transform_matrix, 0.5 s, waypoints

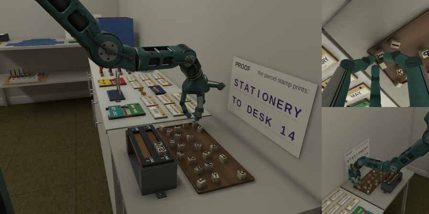R 605 115 781, 0 -1 -100, -89 -45 0, 20, tips 0 -10 153, 24 14 152, -16 9 154. Base. Camera 236 -663 1173, 27 88 -39, 96 -29 0
matrix: 0.447 -0.894 0.004 0.605 -0.894 -0.447 -0.005 0.115 0.006 -0.001 -1.000 0.781; gripper: 0.020; thumb: 0.000 -0.010 0.153; index: 0.024 0.014 0.152; middle: -0.016 0.009 0.154
base: 0.000 0.000 0.000

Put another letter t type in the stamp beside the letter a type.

matrix: 0.452 -0.892 0.005 0.605 -0.892 -0.452 -0.001 0.116 0.003 -0.004 -1.000 0.771; index: 0.030 0.017 0.153; middle: -0.009 0.005 0.153
base: 0.000 0.000 0.001
